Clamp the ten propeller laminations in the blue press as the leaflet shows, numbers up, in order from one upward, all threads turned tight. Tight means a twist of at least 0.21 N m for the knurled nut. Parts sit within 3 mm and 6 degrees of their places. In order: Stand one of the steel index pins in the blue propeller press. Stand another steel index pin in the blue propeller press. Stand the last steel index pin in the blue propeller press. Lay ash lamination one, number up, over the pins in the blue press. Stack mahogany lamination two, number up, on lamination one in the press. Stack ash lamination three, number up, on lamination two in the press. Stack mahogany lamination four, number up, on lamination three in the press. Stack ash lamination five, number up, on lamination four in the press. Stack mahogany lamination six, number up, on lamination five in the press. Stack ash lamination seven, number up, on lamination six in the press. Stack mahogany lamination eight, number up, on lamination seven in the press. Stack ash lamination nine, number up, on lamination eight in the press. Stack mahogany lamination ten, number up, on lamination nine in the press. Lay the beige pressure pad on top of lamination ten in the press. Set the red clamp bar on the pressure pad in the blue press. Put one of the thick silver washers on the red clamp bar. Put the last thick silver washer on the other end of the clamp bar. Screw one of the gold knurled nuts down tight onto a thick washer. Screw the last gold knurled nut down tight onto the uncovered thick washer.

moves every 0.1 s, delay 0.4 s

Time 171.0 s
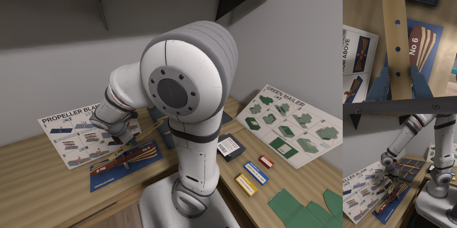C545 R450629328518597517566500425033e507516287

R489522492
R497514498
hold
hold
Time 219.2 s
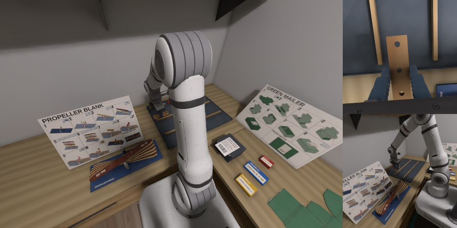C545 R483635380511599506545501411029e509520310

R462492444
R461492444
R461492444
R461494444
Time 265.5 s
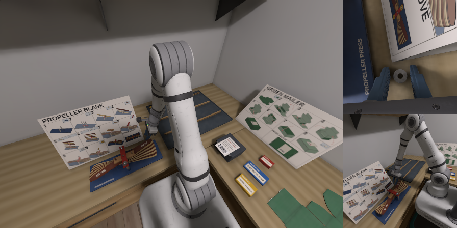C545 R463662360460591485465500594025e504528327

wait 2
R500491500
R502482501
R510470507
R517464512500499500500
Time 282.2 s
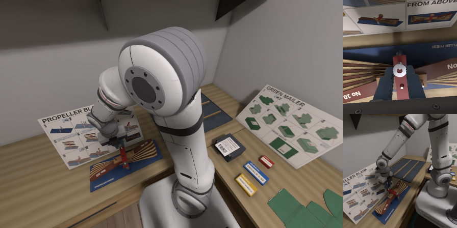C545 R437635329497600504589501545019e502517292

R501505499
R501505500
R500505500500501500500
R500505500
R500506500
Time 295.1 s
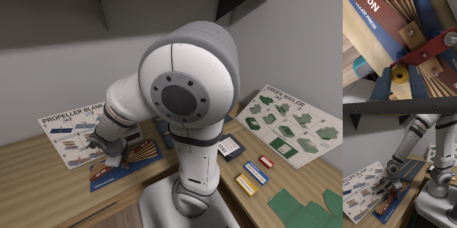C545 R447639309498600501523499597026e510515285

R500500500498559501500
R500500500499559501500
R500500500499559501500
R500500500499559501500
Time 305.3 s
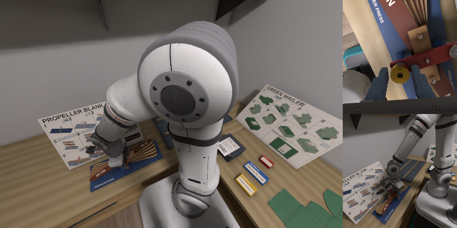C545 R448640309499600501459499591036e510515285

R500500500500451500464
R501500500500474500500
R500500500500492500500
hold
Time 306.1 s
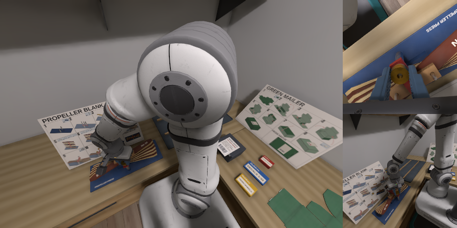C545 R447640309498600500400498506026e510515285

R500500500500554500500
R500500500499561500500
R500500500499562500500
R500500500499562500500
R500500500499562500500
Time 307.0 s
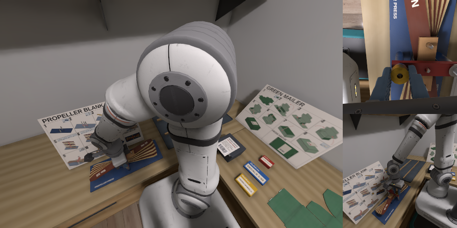C545 R447640309499600501465498594026e509515285

R500500500498562500500
R500500500498562501500
R500500500499563501500
R500500500499563501500
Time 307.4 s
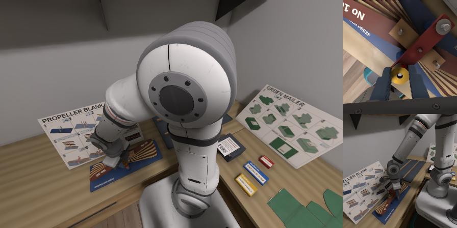C545 R447640309499600501557500582026e509515285

R500500500499562501500
R500500500499562501500
R500500500499562501500
R500500500499562501500
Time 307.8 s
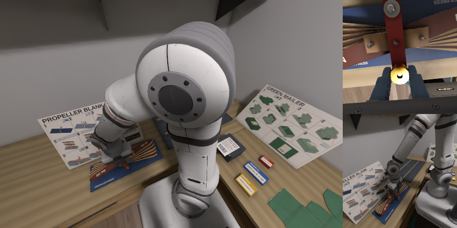C545 R448640309499600501598501521026e509515285

R500500500499562502500
R500500500499562501500
R500500500499562501500
R500500500499549501500
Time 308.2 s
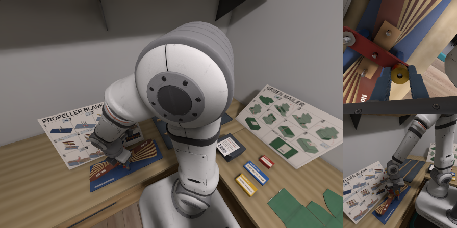C545 R448640309499600501573501432026e509515285

R500500500499527501500
hold
hold
hold
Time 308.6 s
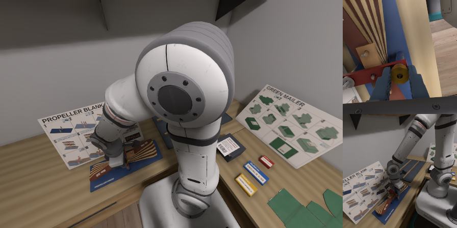C545 R448640309499600501508501400026e509515285

R500500500500500500510
hold
hold
hold
hold
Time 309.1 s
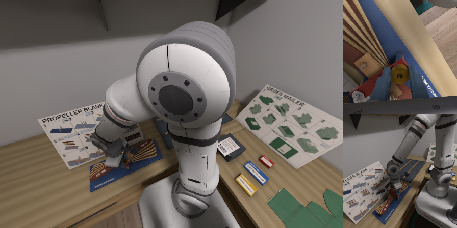C545 R448640309498600501494501400026e509515285

hold
R500499500500487500500
R500499500500464500500
R500500500501446500500
R500500500501439500500
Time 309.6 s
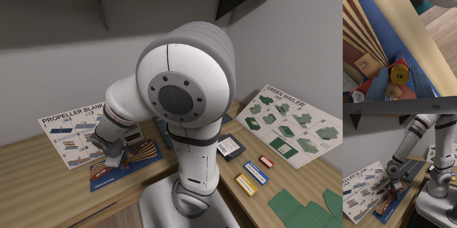C545 R447640309498600501494501400036e509515285

R500500500501438500500
R500500500501438500500
R500500500501438500500
R500500500501438499500
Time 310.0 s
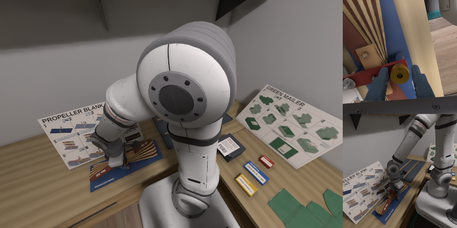C545 R447640309498600501553502415036e510515285

R500499500501438499500
R500500500501438500500
R500500500500438500500
R501500500500438500500
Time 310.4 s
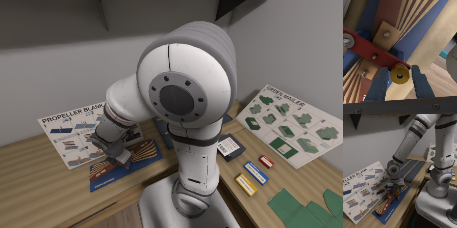C545 R447640309498600501597502474036e510515285

R500500500501438500500
R500500500501438500500
R500500500501438500500
R500500500501438500500
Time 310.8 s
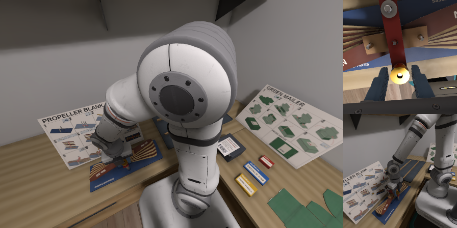C545 R447640309498600500576501565036e509515285

R500500500501438500500
R500499500501438500500
R500500500501438500500
R500500500501438500500
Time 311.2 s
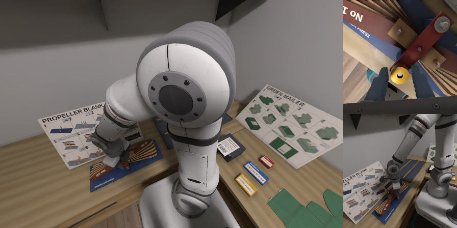C545 R448640309498600500501500600036e510515285

R500500500502438500500
R500500500501438500500
R501500500501451500464
R500500500500473500500
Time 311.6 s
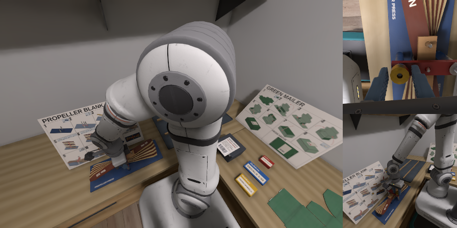C545 R447640309498600500425499566036e509515285

hold
hold
hold
hold
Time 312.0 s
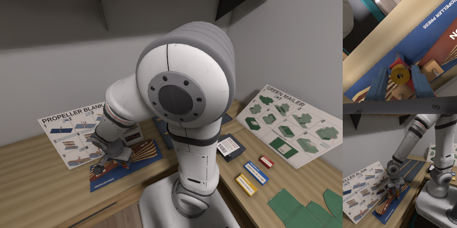C545 R448640309498600500400498509036e509515285

R500499500500513500500
R500500500500536500500
R500500500500554500500
R500500500499561500500
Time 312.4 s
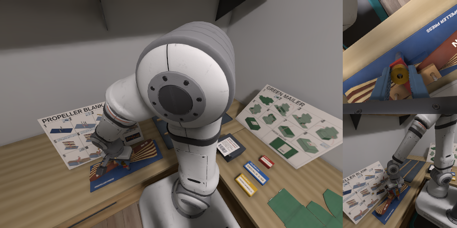C545 R447640309498600500400498506026e509515285

R500500500499562500500
R500500500499562500500
R500500500499562501500
R500500500499562501500
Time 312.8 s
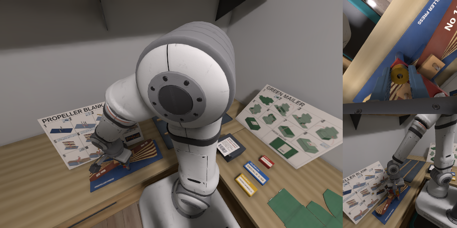C545 R447640309499600501416498554026e509515285

R500500500498562501500
R500500500498562501500
R500500500498563501500
R500500500498563500500
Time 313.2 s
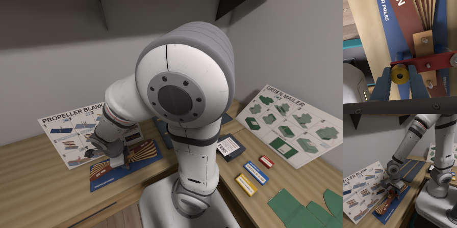C545 R447640309499600501486499599026e509515285

R500500500498562500500
R500500500498562501500
R500500500499562501500
R500500500499562501500
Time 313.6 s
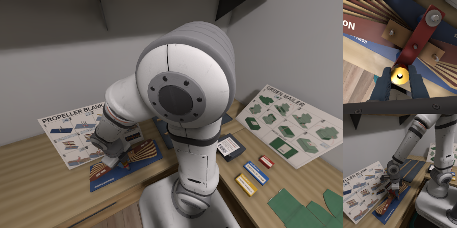C545 R447640309499600501566500575026e509515285

R500500500499562501500
R500500500499562501500
R500500500499562501500
R500500500499562501500
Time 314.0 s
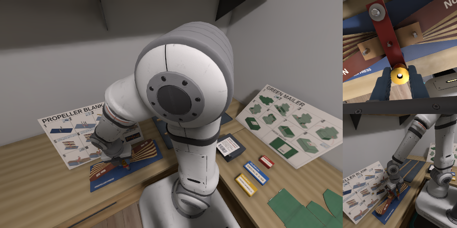C545 R448640309499600501600501500026e509515285

R500500500499562501500
R500500500499562501500
R500500500499550501500
R500500500500527501500
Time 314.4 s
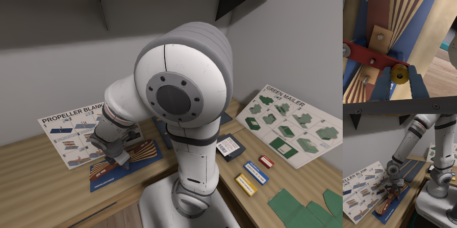C545 R448640309499600501557501418026e509515285

hold
hold
hold
R500500500500500501510
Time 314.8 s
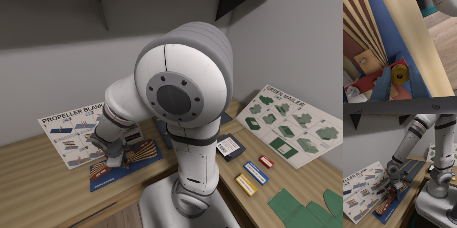C545 R448640309499600501496501400026e509515285

hold
hold
hold
hold
hold
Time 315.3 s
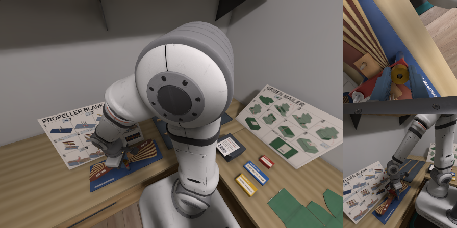C545 R448640309499600501494500400026e509515285

R500499500500487500500
R500499500500464500500
R500500500501446500500
R500500500501439500500
R500500500501438500500
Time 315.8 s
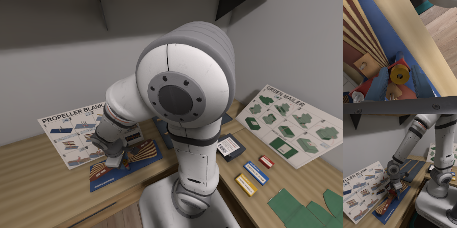C545 R448640309498600501494501400036e509515285

R500500500501438500500
R500500500501438500500
R500500500501438499500
R500500500501438499500
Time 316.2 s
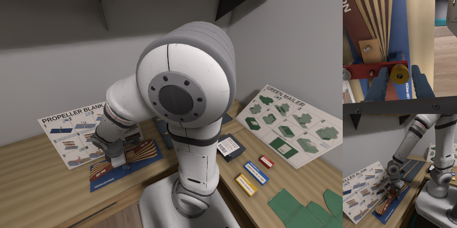C545 R448640309498600500562502422036e509515285

R500500500501438500500
R500500500501438500500
R500499500501438500500
R500500500501438500500
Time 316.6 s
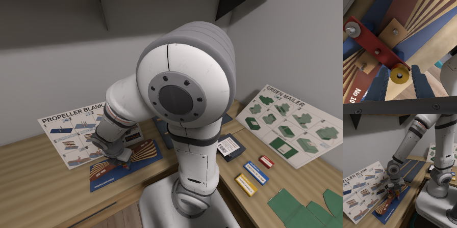C545 R448640309499600501600501506036e509515285

R500500500501438500500
R500500500501438500500
R500500500501438499500
R500500500501438499500
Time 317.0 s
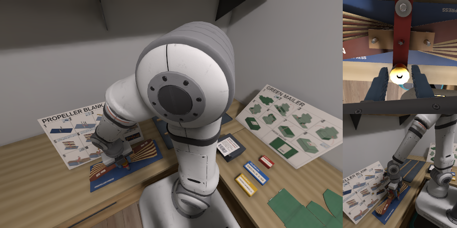C545 R447640309498600501569501573036e509515285

R500500500501438500500
R500499500501438500500
R501499500501438500500
R500500500501438500500
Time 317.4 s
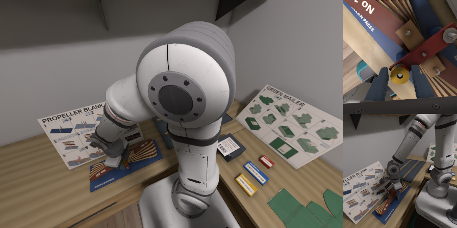C545 R447640309498600501490499600036e509515285

R500500500501438500500
R500500500501451500464
R500500500500474500500
R500500500500492500500
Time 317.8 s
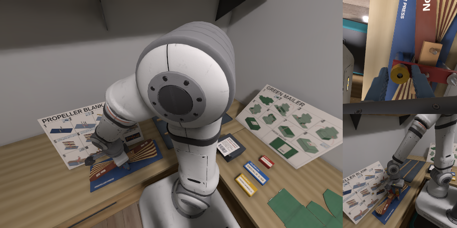C545 R448640309498600500418498558036e509515285

hold
hold
hold
R500500500500513500500
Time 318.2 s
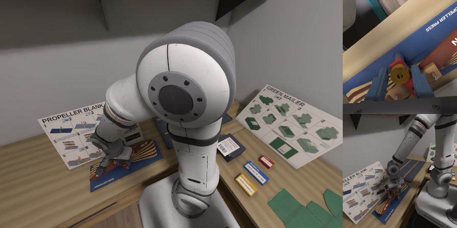C545 R447640309498600500400498506030e509515285

R500500500500536500500
R500500500499554500500
R500500500499561500500
R500500500499562500500
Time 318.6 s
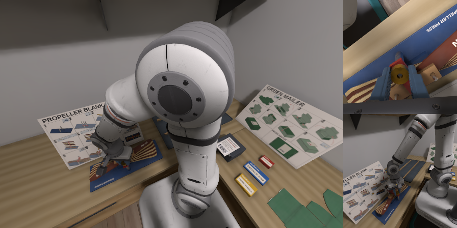C545 R447640309498600500400498507026e509515285

R500500500499562500500
R500500500498562501500
R500500500498562501500
R500500500499562501500
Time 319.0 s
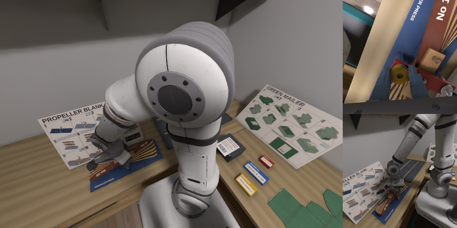C545 R447640309499600501430498571026e509515285

R500500500499562500500
R500500500498563500500
R500500500498562501500
R500500500498562501500
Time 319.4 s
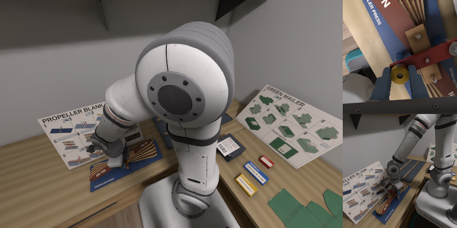C545 R447640309498600501507499600026e509515285

R500500500499562501500
R500500500499562501500
R500500500499562501500
R500500500499562501500
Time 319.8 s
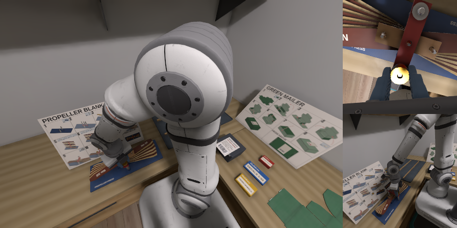C545 R448640309499600501580500560026e509515285

R500500500499562502500
R500500500499562502500
R500500500499562501500
R500500500499562501500
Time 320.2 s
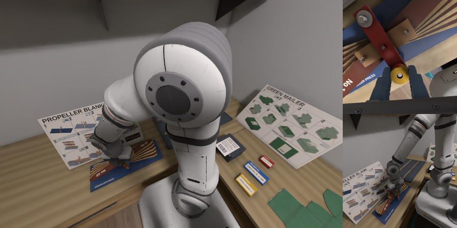C545 R448641309500600501598501478026e509515285

R500500500499562501500
R500500500499550501500
R500500500499527501500
hold
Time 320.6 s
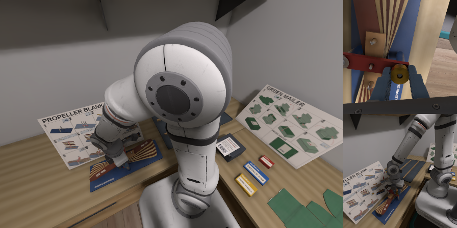C545 R448641309499600501548501412026e509515285

hold
R500500500500500500510
hold
hold
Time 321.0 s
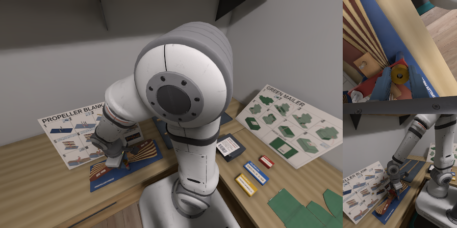C545 R447641309498600501494501400026e509515285

hold
hold
hold
R500500500500496500500
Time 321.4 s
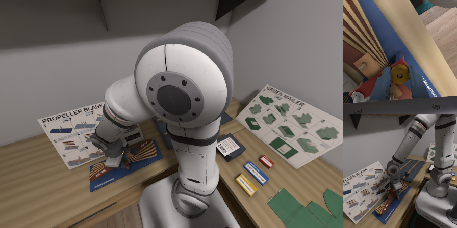C545 R447641309498600501494501400036e509515285

R500500500500478500500
R500500500500458500500
R500499500501446500500
R500499500501444500500
R500500500501443500500
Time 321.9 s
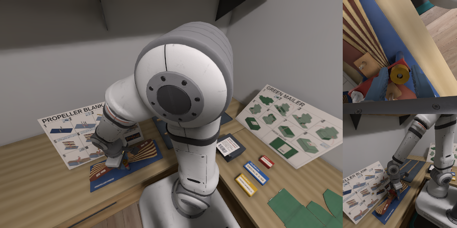C545 R447641309498600501505501400036e509515285

R500500500501443500500
R500500500501443500500
R500500500501444500500
R500500500501444499500
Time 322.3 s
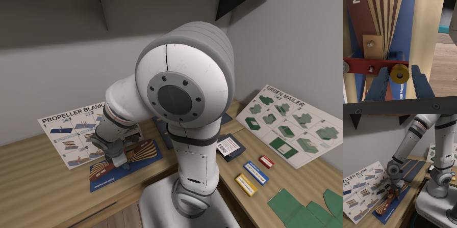C545 R447641309498600501572502431036e509515285

R500500500501443499500
R500500500500443500500
R501500500500443500500
R501500500501443500500
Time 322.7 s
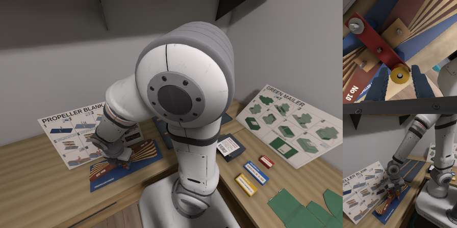C545 R447641309498600501600502501036e509515285

R500499500501443500500
R500499500501443500500
R500500500501444500500
R500500500501443500500
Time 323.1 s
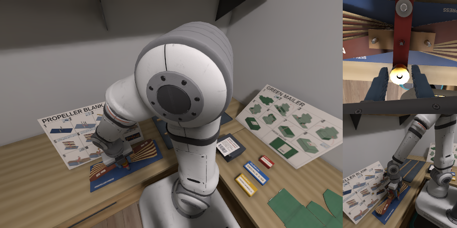C545 R448641309498600500569501572036e509515285

R500500500501443500500
R500500500501443500500
R500500500501447500500
R500500500501465500500
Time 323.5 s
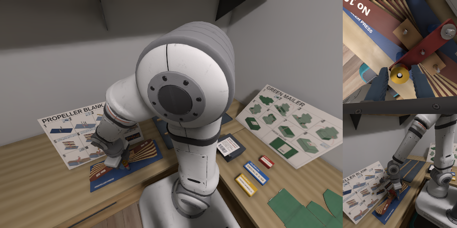C545 R448641309498600500498500600036e509515285

hold
hold
R500499500500500500493
hold
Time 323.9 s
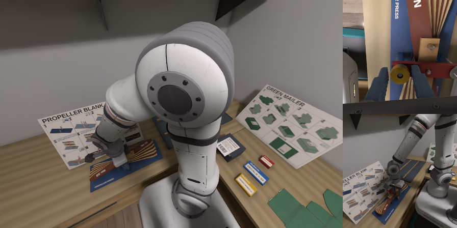C545 R447641309498600500436498576036e509515285

hold
hold
R500500500500500500493
hold
hold
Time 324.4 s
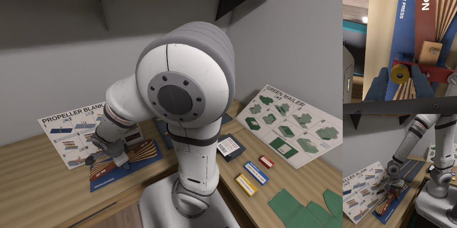C545 R448640309498600501434498575029e509515285

hold
R500500500500503500493
R500500500500521500500
R500500500499540500500
R500500500499551500500
R500500500499553500500
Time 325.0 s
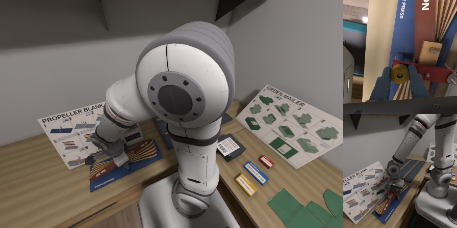C545 R448640309498600500434498575026e509515285

R500500500499553500500
R500500500498554500500
R500500500498554501500
R500500500498554501500
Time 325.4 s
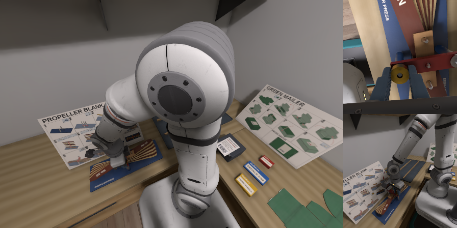C545 R448640309498600501491499600026e509515285

R500500500499553501500
R500500500499553500500
R500500500499554501500
R500500500499554501500
